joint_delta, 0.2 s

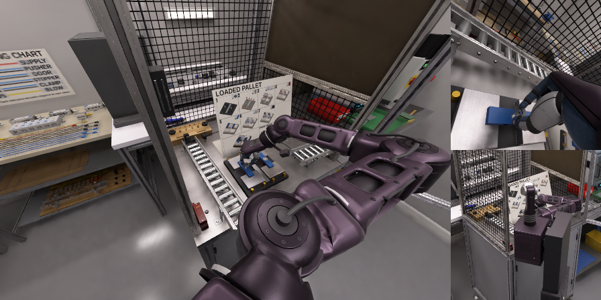R joints 89 131 -101 113 122 -53 -61, 214 -457 74, 7 4 -100, 88 46 8, 8, tips 13 23 105, 13 51 106, 6 37 56, -8 34 50, -18 34 45. Torso joints 689. Base. Head -60 43. Camera 90 -75 515, 36 -63 -68, -87 -50 0

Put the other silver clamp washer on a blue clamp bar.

R500496500498500502502492t500509497i501492498m500500500r500500500l500500500 B500500500
